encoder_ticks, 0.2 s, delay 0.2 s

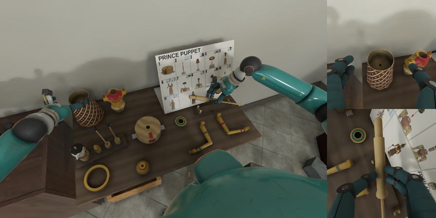R joints 58 53 -42 97 -103 77 -124, 514 -165 108, 14 35 -93, 98 -19 7, 15, tips 0 -17 145, 12 14 146, -12 15 147. L joints 6 90 -8 112 -135 26 -44, 529 451 200, 84 -8 -54, -10 -100 0, 116, tips 0 67 146, 12 -66 147, -12 -66 147. Torso joints 469. Base. Camera 87 169 709, 55 -13 -82, -18 -98 3
2707,2656,1572,3155,880,2928,641,15,0,-17,145,12,14,146,-12,15,147,2113,3068,1959,3326,516,2349,1550,116,0,67,146,12,-66,147,-12,-66,147,469,0,0,2048

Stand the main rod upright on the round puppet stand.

2712,2635,1611,3134,957,2944,786,0,0,-4,140,12,4,142,-12,3,142,2113,3068,1959,3327,516,2349,1550,116,0,66,146,12,-66,146,-12,-66,147,469,0,0,2048
